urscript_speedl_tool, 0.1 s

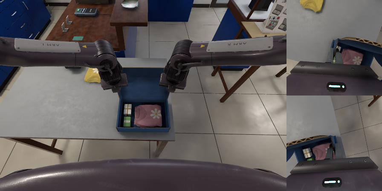R 135 559 402, 6 95 32, 98 1 -20, 6. L -132 560 401, -6 95 32, 98 -1 20, 6. Base. Head 0 57. Camera 791, 0 84 54, 100 0 0

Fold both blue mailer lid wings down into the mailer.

speedl(in_tool([-0.043, 0.011, 0.010, 0.06, 0.33, 0.03]), a=5) # right
rq_move(237) # right
speedl(in_tool([-0.047, -0.006, 0.008, -0.05, 0.24, -0.02]), a=5) # left
rq_move(237) # left
set_base([0.000, 0.000, 0.00])
set_head([0.00, 0.00])
